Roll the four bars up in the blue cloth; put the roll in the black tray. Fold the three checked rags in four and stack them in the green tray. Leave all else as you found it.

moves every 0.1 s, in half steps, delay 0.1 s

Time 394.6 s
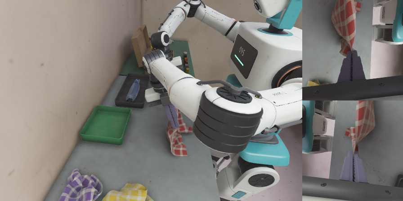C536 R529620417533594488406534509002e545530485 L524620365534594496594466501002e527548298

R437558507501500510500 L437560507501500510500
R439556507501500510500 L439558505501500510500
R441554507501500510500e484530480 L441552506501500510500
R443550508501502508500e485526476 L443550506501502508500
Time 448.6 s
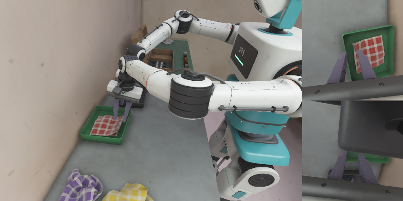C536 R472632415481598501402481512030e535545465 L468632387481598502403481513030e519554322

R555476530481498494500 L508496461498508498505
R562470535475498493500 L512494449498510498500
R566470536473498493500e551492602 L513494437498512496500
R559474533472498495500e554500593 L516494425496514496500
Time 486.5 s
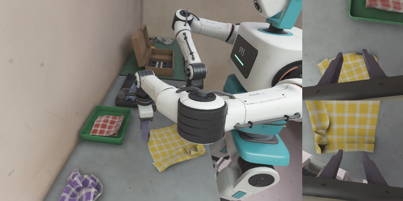C536 R547642395505600500477502597053e534544463 L494642376500600500485500599053e522557309

R500498496500506500500
R500500498500502500500
R500500500
hold
hold
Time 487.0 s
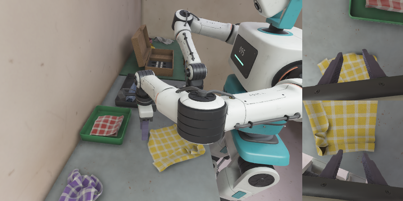C536 R547642394505600499481502598053e534544463 L494642376500600500485500599053e522557309

R497504492500496502500 L507506495500498500500
R494510481500492502500 L513512489500496500500
R491516469500486502500 L520522480500492500500
R488522460500482504500 L525530475500490500500
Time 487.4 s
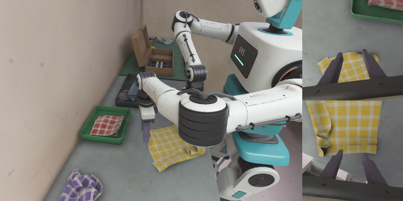C536 R546644392504600500477501597053e534545461 L496644375500600500483500599053e523557307

R487528454499480506500 L527536473500488500500
R487530456499480506500 L527536473500488500500
R488528466500484504500 L523534478500492500500
R491526477500488504500 L516532486500496500500
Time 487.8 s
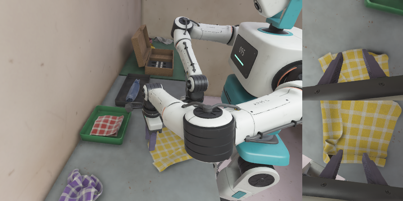C536 R543650382501600500463500593053e533550451 L502652369500600500475500597053e525560302

R495526489 L507526493
R500526496 L502522496
R500524500 L500518500
R500524500 L500516500
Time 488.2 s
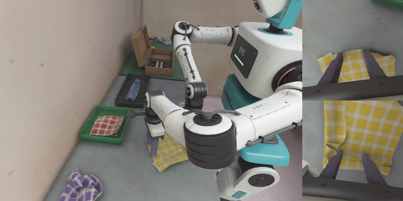C536 R542655380500600500460500592053e533554447 L503657367500600500473500596053e526563300

R500520500 L500514500500498500500
R500512500e501502492 L500512500
R500506500
L500504500500500500497
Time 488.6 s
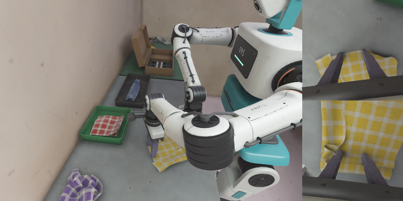C536 R542659380500600500460500592053e533556446 L503660367500600500473500596053e526565301

L500504500500500500496
L500504500500500500508
L500504500500500500490
hold
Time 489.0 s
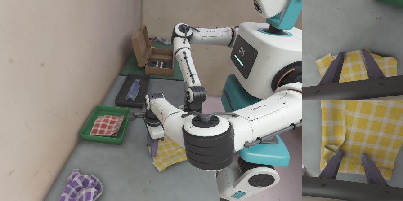C536 R542659380500600500460500592053e533556445 L503660367500600500473500596050e526565301

hold
hold
L500504500500500500508
hold
hold
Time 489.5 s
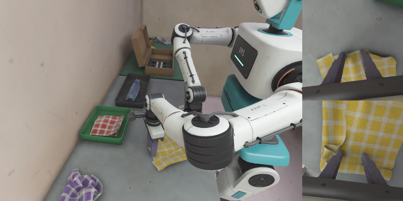C536 R542659380500600500460500592053e533556446 L503660368500600500473500596043e526565301

hold
hold
hold
L500504498500500498486
hold
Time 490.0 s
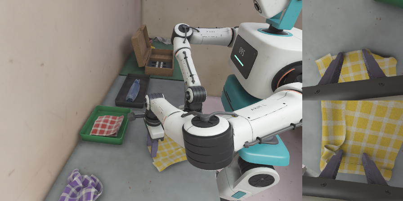C536 R542659380500600500460500592053e533556446 L503660368500600500473500596052e526565301

L500504498500500500500
hold
hold
L500504500500500500490
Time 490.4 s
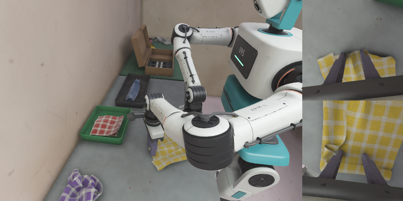C536 R542659380500600500460500592053e533556446 L503660368500600500473500596038e526565301

L500504500500500500490
L502504500500500500497
hold
L500504498500500500497
L500504498500500500497
L500504498500500500497
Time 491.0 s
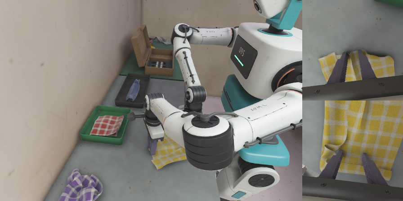C536 R542659380500600500460500592053e533556446 L503660368500600500473500596028e526565301

hold
L502504500500500500494
hold
hold
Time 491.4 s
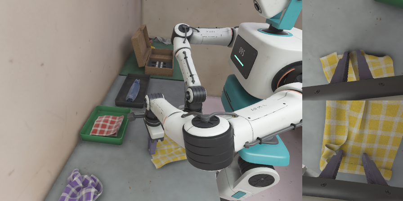C536 R542659380500600500460500592053e533556446 L503660367500600500473500596020e526565301

L500504500500500498490
L500504500500500498490
L500504500500500500503
hold
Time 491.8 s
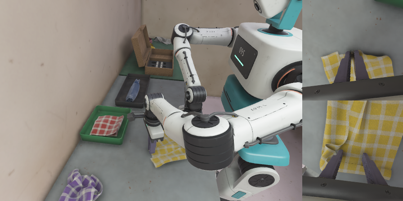C536 R542659380500600500460500592053e533556446 L503660368500600500473500596011e526565301

hold
L500504498500500500486
hold
L500502498
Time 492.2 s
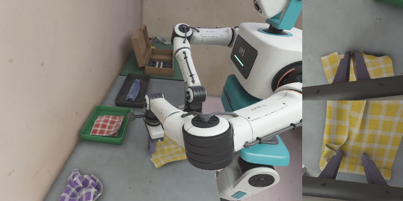C536 R542659380500600500460500592053e533556446 L503660368500600500473500596014e526565301

hold
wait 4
R500502500 L500498500
L500494500
R500502500 L494494497
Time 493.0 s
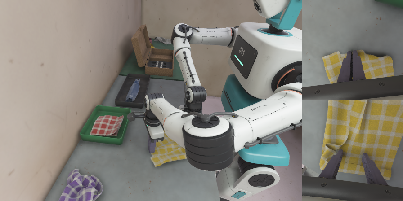C536 R542659380500600500460500592053e533556446 L503659367500600500473500596003e526565301

L489496495
L479498492
L473500491
L471500489e497496506
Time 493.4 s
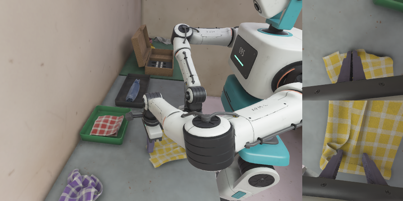C536 R542659380500600500460500592053e533556446 L501659366500600500473500596003e526565300

L473500489e498492504
L477500491
L483500494
hold
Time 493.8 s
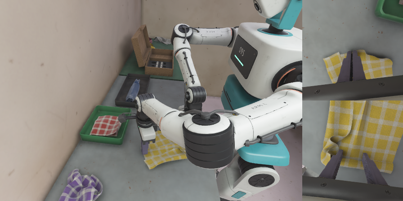C536 R542659380500600500460500592053e533556445 L495659364500600500473500596003e525564301

hold
hold
hold
hold
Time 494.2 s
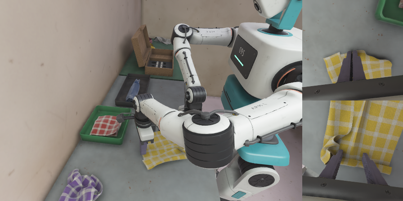C536 R542659380500600500460500592053e533556445 L494658364500600500473500596003e525564301

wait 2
L494500497
L490500497
L485500494
L481502494
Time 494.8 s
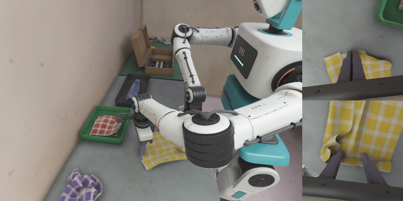C536 R542659380500600500460500592053e533556445 L493658363500600500473500596003e525564301

L483502494
L489500495
hold
hold
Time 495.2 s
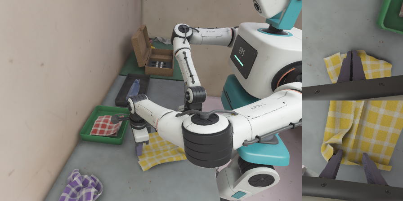C536 R542659380500600500460500592053e533556445 L489659362500600500473500596003e525564302

hold
hold
hold
hold
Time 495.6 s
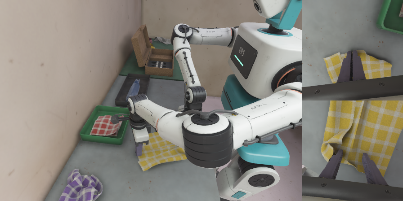C536 R542659380500600500460500592053e533556445 L489659362500600500473500596003e525564302

hold
L494500497
L487500494
L481500494
L477500491
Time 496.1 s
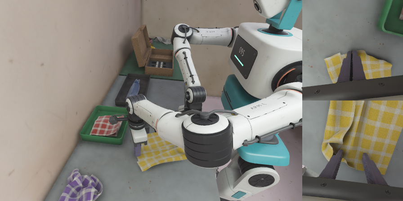C536 R542659380500600500460500592053e533556445 L488659361500600500473500596003e525564302

L477500491
L483500494
hold
L498500500
